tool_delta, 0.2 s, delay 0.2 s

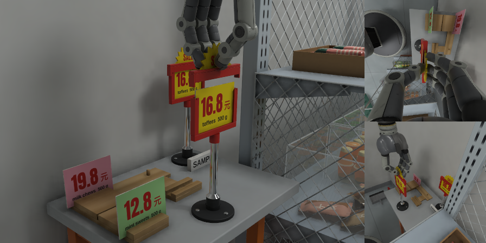R 57 74 654, -8 99 8, -72 -11 68, 0, tips 0 -11 176, 30 9 178, 0 9 178, -30 9 178. Base. Camera 363, 0 28 96, 100 0 0

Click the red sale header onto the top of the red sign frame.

R500499513498500500500t500521489i500488494m500490496r500488495
